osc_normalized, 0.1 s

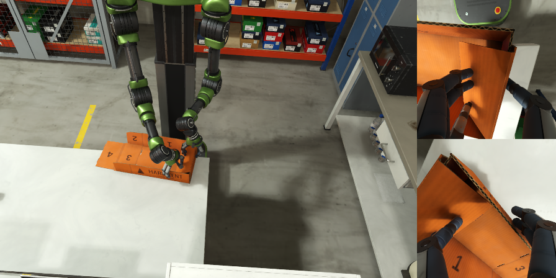R 517 50 889, -5 5 -100, 73 -67 -8, 87, tips 0 -52 145, 12 51 147, -12 54 146. L 408 131 887, 6 -16 -98, 14 98 -15, 49, tips 0 36 145, 12 -31 146, -12 -30 146. Base. Camera 1489 194 2354, -63 2 -77, -4 100 5

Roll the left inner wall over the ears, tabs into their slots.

[0.000, 0.000, 0.000, 0.000, 0.000, 0.000, -0.39, 0.000, -0.006, 0.002, 0.000, 0.000, 0.000, 0.000, 0.000, 0.000, 0.000, 0.000, 0.000, 0.000, 0.000, 0.000, 0.46, 0.000, 0.000, 0.000, 0.000, -0.006, -0.003, 0.000, -0.018, 0.001, 0.000, 0.000, 0.000]
